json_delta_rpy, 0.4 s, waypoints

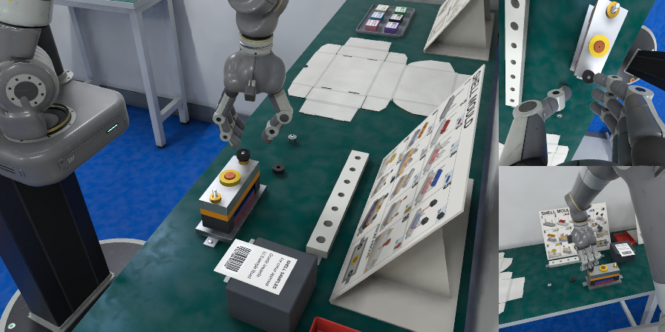R 483 160 146, -8 -2 -100, -94 -34 8, 37, tips 0 -31 176, 30 29 178, 0 29 178, -30 29 178. Camera 870 -525 670, -40 68 -61, 88 47 -5

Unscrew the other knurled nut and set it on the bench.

{"arm": {"position": {"x": -3.2, "y": -15.3, "z": -2.0}, "rotation": {"roll": -0.1, "pitch": 0.2, "yaw": -32.8}, "thumb": {"thumb_x": 0.0, "thumb_y": -0.4, "thumb_z": -0.1}, "index": {"index_x": 0.0, "index_y": -0.6, "index_z": 0.2}, "middle": {"middle_x": 0.0, "middle_y": 0.7, "middle_z": -0.1}, "ring": {"ring_x": 0.0, "ring_y": -0.6, "ring_z": 0.2}}}
